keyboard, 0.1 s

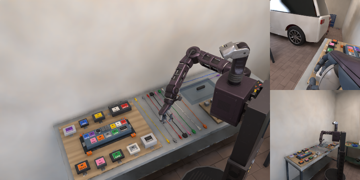R 134 1147 1008, 25 83 -49, -89 -1 -46, 8, tips 15 25 91, 15 54 92, 5 36 62, -8 34 56, -18 33 50. Base. Camera 1311, -4 65 75, 100 6 0

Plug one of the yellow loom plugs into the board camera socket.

> a2 f14 w3 x1
